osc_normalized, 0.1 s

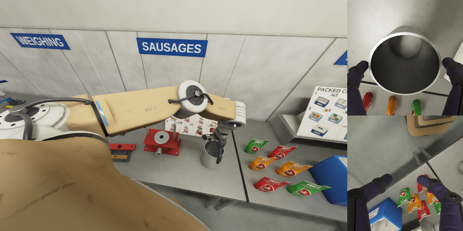R 292 -302 401, 0 0 -100, 17 99 0, 40, tips 0 -29 146, 0 28 146. L 464 90 140, 0 0 -100, 70 71 0, 122, tips 0 70 146, 0 -69 146. Base. Head 40 45. Camera 78 51 730, 53 46 -71, 65 -76 0

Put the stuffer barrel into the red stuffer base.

[0.000, 0.000, 0.000, 0.000, 0.000, 0.000, 0.36, 0.000, 0.000, 0.000, 0.000, 0.000, 0.000, 0.000, 0.000, 0.000, 0.000, 0.000, 0.000, -0.84, 0.000, -0.040, 0.000, 0.000, 0.039, 0.000, 0.000, 0.000, 0.000, 0.000, 0.000]
